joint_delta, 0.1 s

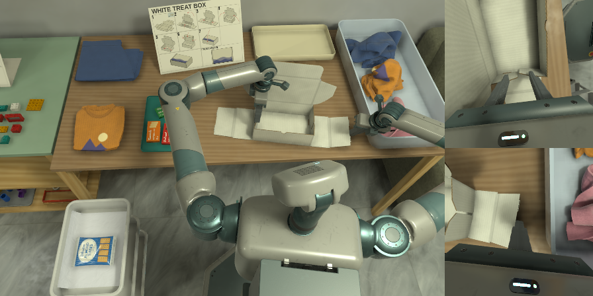R joints 101 59 -111 113 81 -57 57, 622 -302 793, 32 20 -93, 1 -98 -21, 0. L joints 93 27 -90 93 93 -92 -24, 636 106 846, 0 0 -100, -100 1 0, 56. Torso joints 560. Base. Camera -260 169 1981, 53 5 -85, 11 -99 1

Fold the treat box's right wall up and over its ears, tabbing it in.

R494539544492605556452501 L494502497504493507503499 B500500500
